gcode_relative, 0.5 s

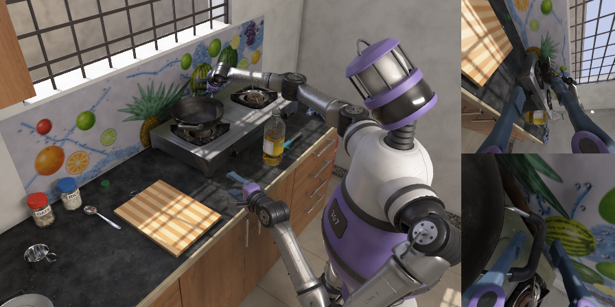R 524 -876 230, 37 -66 -65, -13 -73 67, 45. L 469 -146 241, 45 -87 -18, 8 -16 98, 50. Camera 580 786 1049, -9 -80 -59, -99 11 0

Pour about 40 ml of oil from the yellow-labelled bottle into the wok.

T1 G91 G1 X-16.6 Y29.5 Z38.0
T2 G91 G1 X-11.3 Y65.7 Z-9.7 A-0.4 B0.0 C3.3 S53.1
